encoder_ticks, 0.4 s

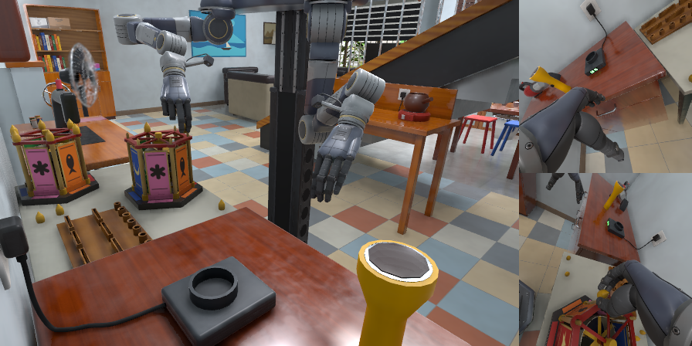R joints 43 88 -103 117 66 -49 30, 397 -49 973, -3 -4 -100, 61 79 -5, 13, tips 16 32 125, 24 58 126, 6 61 126, -10 41 61, -21 40 55. L joints 29 1 22 117 27 -92 -43, 350 379 893, 0 0 -100, -100 0 0, 96, tips 15 12 123, 21 -106 124, 4 -106 125, -13 -107 122, -28 -104 102. Torso joints 622. Base. Camera 969 647 1181, -74 -56 -37, -60 80 1
2539,3051,881,3381,2797,1493,2385,13,16,32,125,24,58,126,6,61,126,-10,41,61,-21,40,55,2373,2060,2294,3379,2357,1001,1560,96,15,12,123,21,-106,124,4,-106,125,-13,-107,122,-28,-104,102,622,0,0,2048

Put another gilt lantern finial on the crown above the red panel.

2684,3076,887,3399,3068,1542,1946,0,16,39,123,23,55,125,6,56,125,-10,42,59,-21,40,54,2426,2060,2240,3379,2357,1001,1562,96,15,12,123,21,-106,124,4,-106,125,-13,-107,122,-28,-104,102,622,0,0,2048
